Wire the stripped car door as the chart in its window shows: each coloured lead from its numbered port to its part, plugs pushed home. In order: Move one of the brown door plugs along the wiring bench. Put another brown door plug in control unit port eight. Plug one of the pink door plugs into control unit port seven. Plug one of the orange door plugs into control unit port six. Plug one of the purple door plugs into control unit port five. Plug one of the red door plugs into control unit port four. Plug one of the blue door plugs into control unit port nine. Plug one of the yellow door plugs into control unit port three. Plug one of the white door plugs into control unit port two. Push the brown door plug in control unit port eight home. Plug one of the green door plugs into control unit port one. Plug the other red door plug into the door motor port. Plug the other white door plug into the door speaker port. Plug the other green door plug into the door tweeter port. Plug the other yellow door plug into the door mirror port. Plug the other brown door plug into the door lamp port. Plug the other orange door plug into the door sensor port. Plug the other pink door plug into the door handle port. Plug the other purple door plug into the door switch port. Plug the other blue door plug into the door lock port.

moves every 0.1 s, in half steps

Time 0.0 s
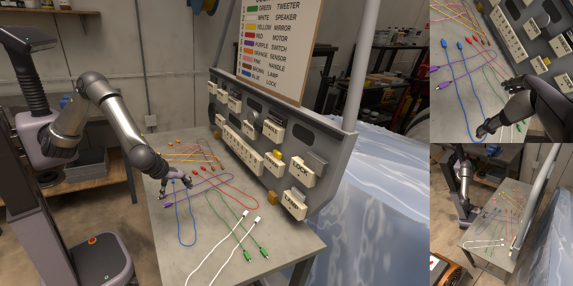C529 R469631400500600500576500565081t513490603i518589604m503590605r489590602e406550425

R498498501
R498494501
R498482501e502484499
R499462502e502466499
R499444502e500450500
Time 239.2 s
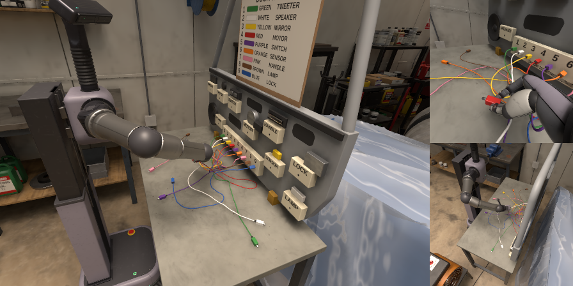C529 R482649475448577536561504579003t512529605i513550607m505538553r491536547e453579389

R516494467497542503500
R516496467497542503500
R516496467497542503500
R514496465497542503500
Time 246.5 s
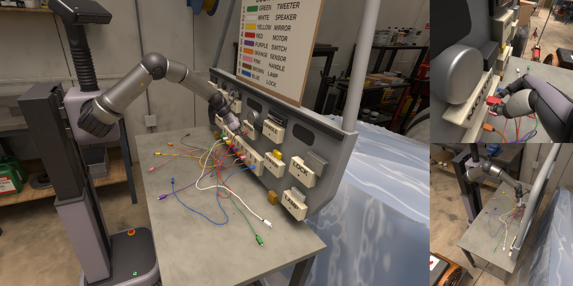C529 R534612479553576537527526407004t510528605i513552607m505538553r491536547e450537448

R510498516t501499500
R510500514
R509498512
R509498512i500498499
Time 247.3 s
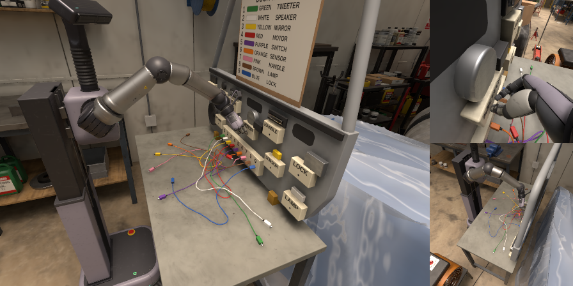C529 R538612483553576537527526407003t509529605i513551606m505538553r491536547e452541450

hold
Rt503501500
hold
hold
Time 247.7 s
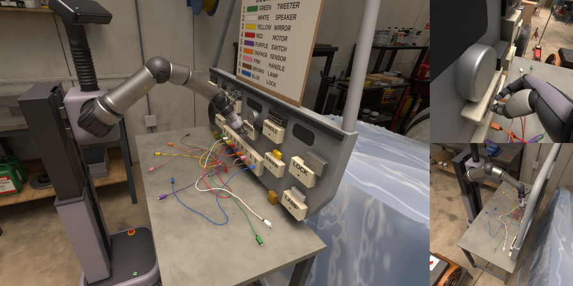C529 R537612483553576537528526407002t510530605i513551606m505538555r491535549e452541450

Rt504501499
Rt504500499i500501500
Rt505491499i499509499m500499502r500500502
R498498501t505486499i499513499m500499504r500499504
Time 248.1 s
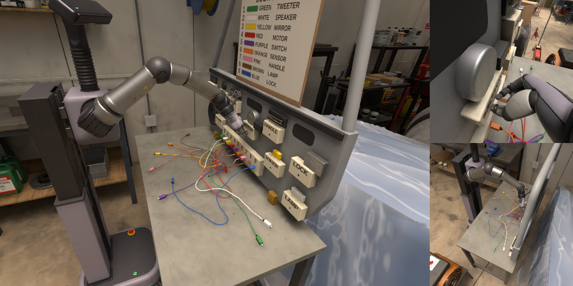C529 R537612483553576537527526407006t510528603i513555606m505537556r491535550e452541450

R496492499t506485500i500510500m500500503r500499504
R491486498t506487500i500503500m500501503r500499504
R479472491t505491501i500499500m500500504
R464458483t505494501i500498500r500500502
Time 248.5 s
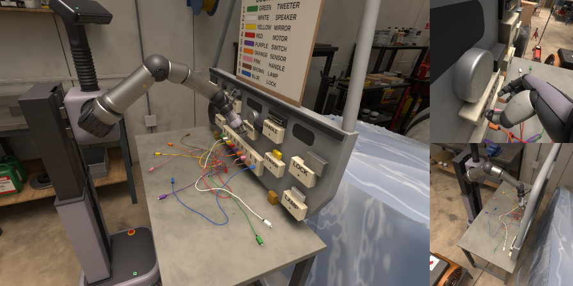C529 R536610482553576537528526407023t516513604i512561605m505537561r491534555e451539449

R448450474t501499501
R436448469t497505501e449440470
R437456471t496506501m500500501
R449468478t497505500
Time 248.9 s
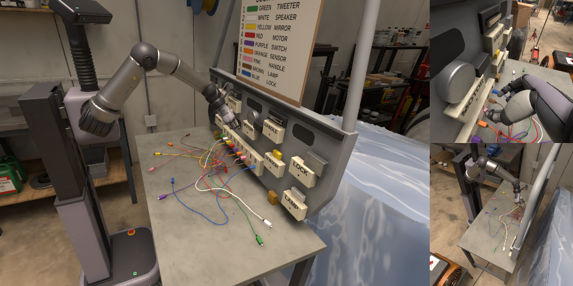C529 R526602477554576537528526407019t513517605i513560606m505537562r491534555e443530445

R468482488
R484492496
hold
hold
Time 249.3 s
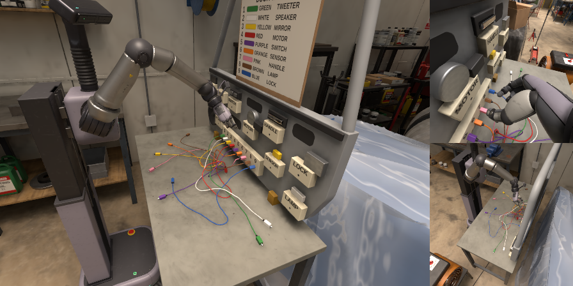C529 R524601476553576537527526407017t513519604i513560606m505537562r491534555e440527443

hold
Re509506487
Re525514462
Re540526440
Re549536427
